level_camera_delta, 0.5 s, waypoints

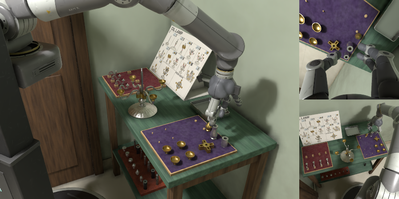R 257 590 857, -1 100 0, 64 1 76, 47, tips 0 -36 176, 30 33 178, 0 34 178, -30 124 157. Base. Camera 712, 0 51 86, 100 1 0

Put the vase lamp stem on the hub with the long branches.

R507516499500499499499t500500500i500500500m500500500r500500500 B500500500
